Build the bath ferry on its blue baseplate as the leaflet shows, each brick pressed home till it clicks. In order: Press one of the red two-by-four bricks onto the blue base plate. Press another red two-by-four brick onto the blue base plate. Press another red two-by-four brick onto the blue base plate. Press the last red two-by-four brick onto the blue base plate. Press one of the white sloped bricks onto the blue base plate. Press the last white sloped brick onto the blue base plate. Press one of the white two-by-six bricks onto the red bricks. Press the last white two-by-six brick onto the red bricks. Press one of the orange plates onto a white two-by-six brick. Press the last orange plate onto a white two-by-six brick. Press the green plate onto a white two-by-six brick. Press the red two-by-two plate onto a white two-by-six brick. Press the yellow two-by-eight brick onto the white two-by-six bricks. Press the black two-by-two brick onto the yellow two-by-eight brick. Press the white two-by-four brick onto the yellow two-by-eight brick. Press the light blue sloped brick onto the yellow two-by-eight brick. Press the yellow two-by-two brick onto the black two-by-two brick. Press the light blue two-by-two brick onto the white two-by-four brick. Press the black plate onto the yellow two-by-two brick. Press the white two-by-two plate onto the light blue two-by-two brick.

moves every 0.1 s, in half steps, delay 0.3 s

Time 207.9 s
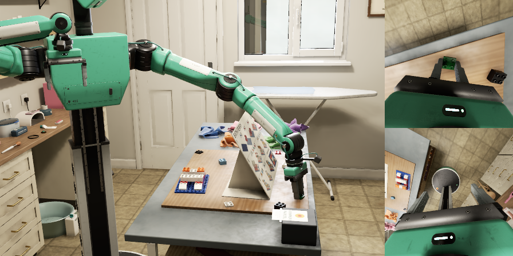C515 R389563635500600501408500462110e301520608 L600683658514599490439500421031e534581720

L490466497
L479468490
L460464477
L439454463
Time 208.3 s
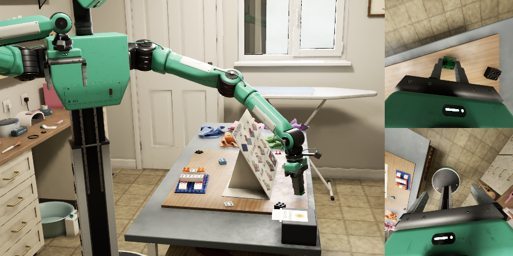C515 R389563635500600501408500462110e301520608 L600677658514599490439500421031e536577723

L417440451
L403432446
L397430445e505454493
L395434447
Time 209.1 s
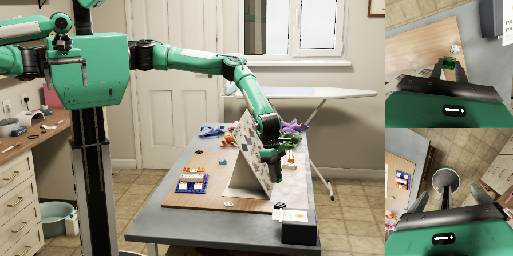C515 R389563635500600501408500462110e301520608 L572656641514598490439500421031e541561727

L374454485500478500500e493480470
L370466507500474500500e496482482
L377484535500472502500e499488494
L385500562500470502500
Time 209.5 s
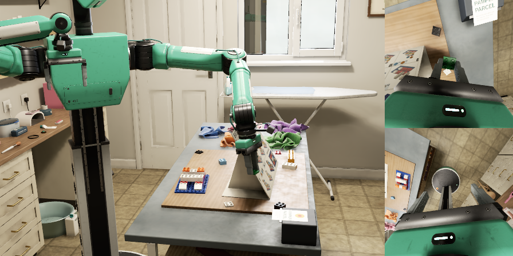C515 R389563635500600501408500462110e301520608 L548644632515598490443500418031e541555724

L399506583500468502500
L410516600502468502500
L421516609502470502500
L428516615502474500500e508508543
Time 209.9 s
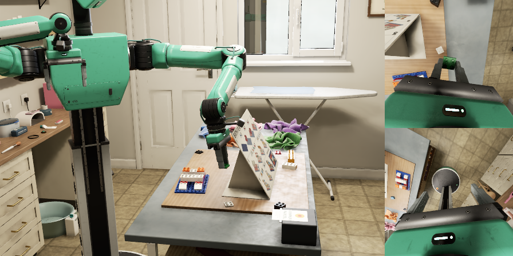C515 R389563635500600501408501462110e301520608 L522640638516598493460500408031e541553724

L432516616500480500500e506504544
L436518618502486502500
L438526620502492502500
L442536616
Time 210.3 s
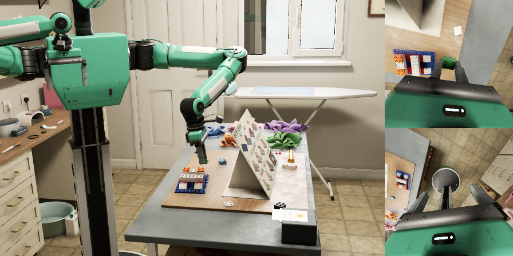C515 R389563635500600501408500462110e301520608 L505643660517598497481500402031e543555733

L451556601
L463576576e496536504
L476582548e495534484
L488568521
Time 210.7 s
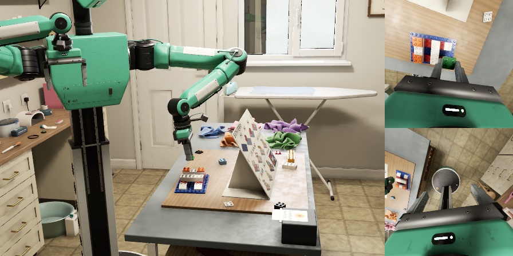C515 R389563635500600501408500462110e301520608 L491649685517599498487500401031e543559744

L495546507
L498522502
L498506502
hold
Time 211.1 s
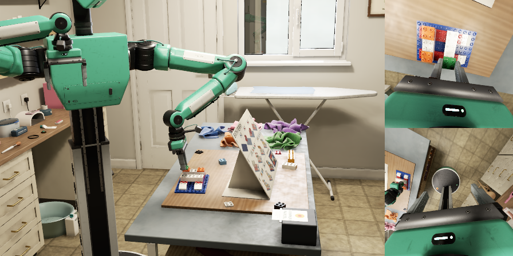C515 R389563635500600501408500462110e301520608 L486665696517599499487501401031e542566743

hold
hold
hold
hold
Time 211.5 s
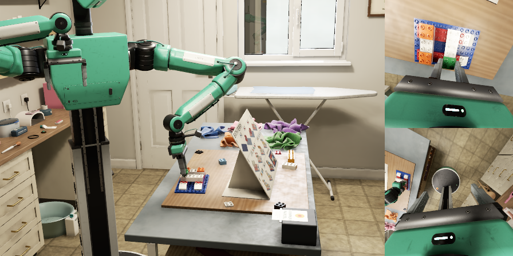C515 R389563635500600501408500462110e301520608 L486668696517599499487501401031e542568743

L500498502
L500500502
hold
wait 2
L496504500
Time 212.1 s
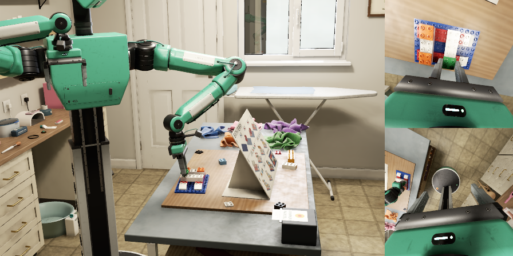C515 R389563635500600501408500462110e301520608 L486668696517599499487501401031e542568743

L494510501498498498500
L494510503
L496508502
L498504502
hold
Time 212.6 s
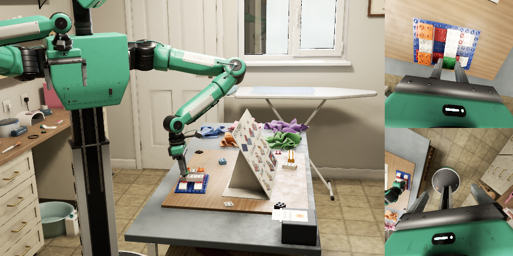C515 R389563635500600501408500462110e301520608 L486669696517598498488500401031e542569742

hold
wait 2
L498512502
L498524502
L498524502
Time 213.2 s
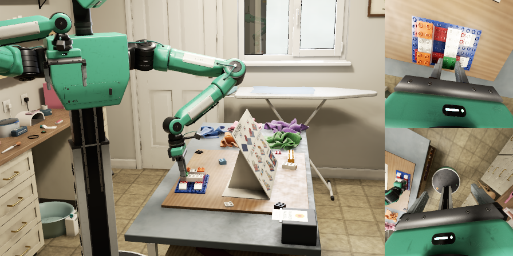C515 R389563635500600501408500462110e301520608 L486671696518598498488500401031e542570742

L498524502
L498510502
L498494502e502492496
L498490502e502490496
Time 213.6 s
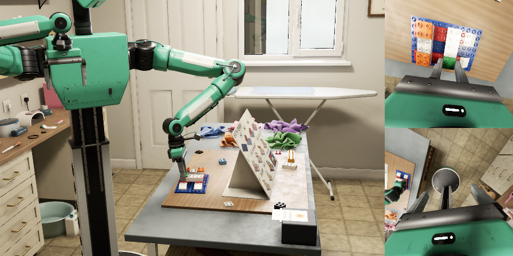C515 R389563635500600501408500462110e301520608 L486672696518598498488500401031e541570741

Le500494498
L498494502
hold
hold
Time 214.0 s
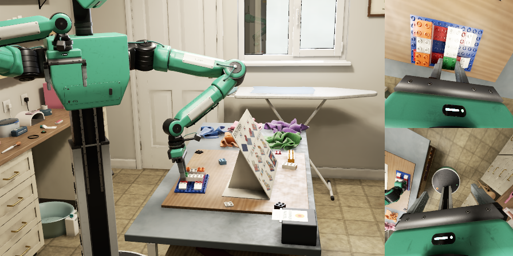C515 R389563635500600501408500462110e301520608 L486672696517598498488500401031e541570741

L498498500500500498511
hold
hold
hold
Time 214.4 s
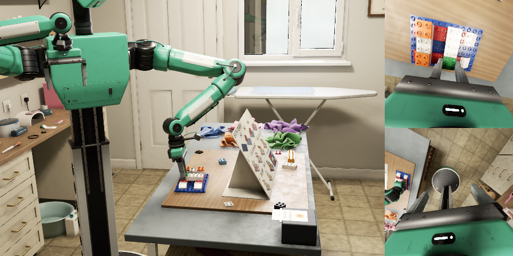C515 R389563635500600501408500462110e301520608 L486672696517598498488500401031e541570741

L498492502
L498480500500500502500
L507472507
L520472520
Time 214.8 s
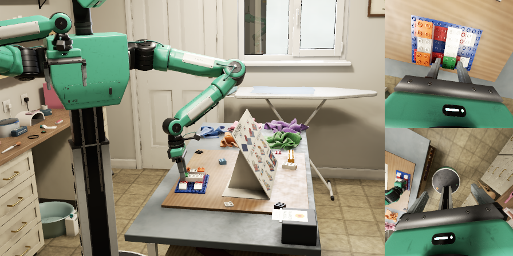C515 R389563635500600501408500462110e301520608 L486672696518598498488500401042e541570741

L540470543
L560462565
L574458584
L577456596
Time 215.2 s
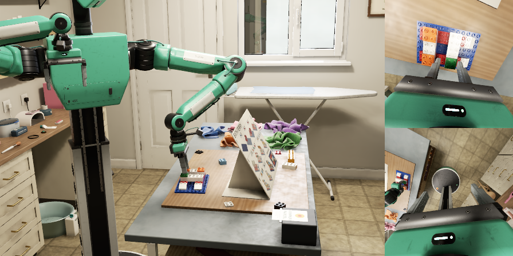C515 R389563635500600501408500462110e301520608 L489666698517599498488500401042e542566746

L575458602
L571460604e431446669
L564466609e414448658
L558468615e402444639
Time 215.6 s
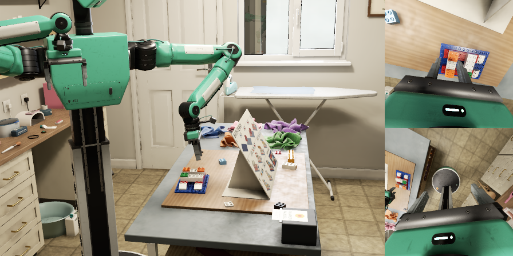C515 R389563635500600501408500462110e301520608 L504658716517599498488500401042e540555777

L555472620e398440617
L551476622
L549480622
L549484624
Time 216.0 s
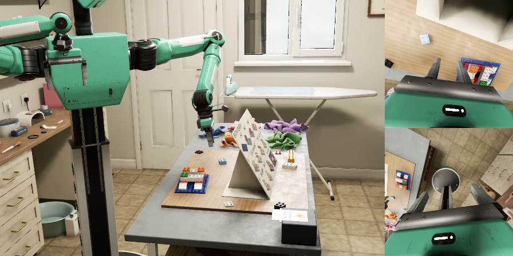C515 R389563635500600501408500462110e301520608 L518651740517599498488500401042e522543811

L555486622
L563488617
L574490606502500502500e487450491
L588494593502500504500e512466479
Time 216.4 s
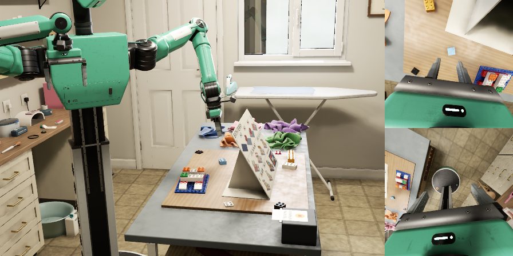C515 R389563635500600501408500462110e301520608 L529647766517599498488500401042e502528828

L607496573501502506500e530492475
L619498552501502508500e537524483
L627500529501502508500e543550486
L628504513501502508500e554564477
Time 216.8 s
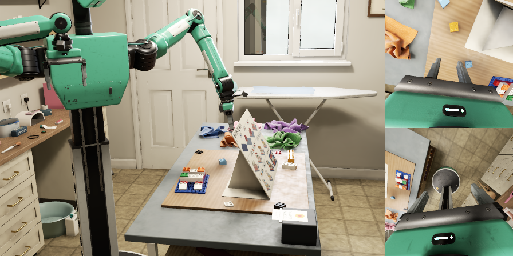C515 R389563635500600501408500462110e301520608 L546645788515599498488500401042e498517827

L629510501503502510500e567570462
L628518491503502510500e579578445
L621532485503502510500e582578429
L607548483503500508500
